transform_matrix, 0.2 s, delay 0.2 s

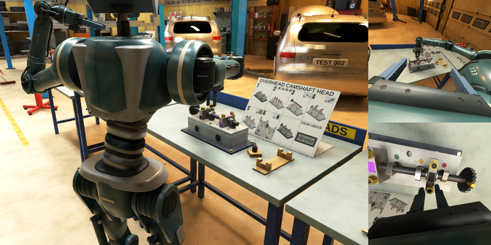R 607 -68 156, 0 0 -100, 6 100 0, 25. L 239 270 531, 55 -77 -31, -81 -58 0, 110. Base. Camera -661 -530 554, 84 41 -35, 43 -90 -1
right matrix: -0.998 0.059 0.003 0.607 0.059 0.998 -0.003 -0.068 -0.003 -0.002 -1.000 0.156; gripper: 0.025
left matrix: 0.181 -0.814 0.551 0.239 -0.255 -0.580 -0.774 0.270 0.950 0.000 -0.313 0.531; gripper: 0.110
base: 0.000 0.000 0.000

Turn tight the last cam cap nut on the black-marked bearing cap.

right matrix: -0.999 0.047 0.002 0.607 0.047 0.999 -0.003 -0.068 -0.003 -0.002 -1.000 0.156; gripper: 0.009
